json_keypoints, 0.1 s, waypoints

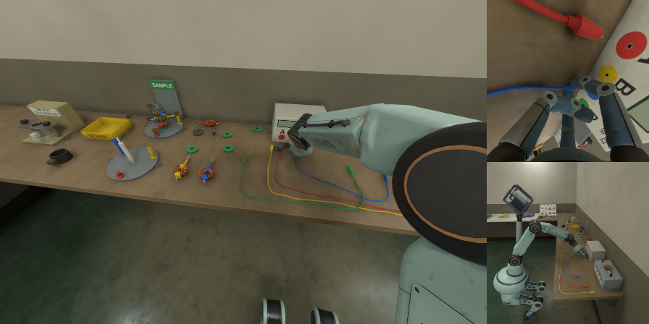R 660 65 830, 62 -18 -76, 73 -22 65, 21, tips 0 28 103, 12 6 145, -12 7 145. Base. Camera 100 223 1279, 70 11 -70, 15 -99 0
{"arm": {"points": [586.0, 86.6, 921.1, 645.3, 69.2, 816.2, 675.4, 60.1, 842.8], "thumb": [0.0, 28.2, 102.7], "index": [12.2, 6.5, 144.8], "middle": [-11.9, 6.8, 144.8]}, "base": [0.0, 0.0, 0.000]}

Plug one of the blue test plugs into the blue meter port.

{"arm": {"points": [586.3, 86.3, 921.8, 651.3, 67.7, 821.9, 669.1, 62.1, 837.5], "thumb": [0.0, 28.0, 101.0], "index": [-0.8, -0.5, 136.8], "middle": [1.1, -0.2, 136.8]}, "base": [0.2, 0.2, 0.000]}
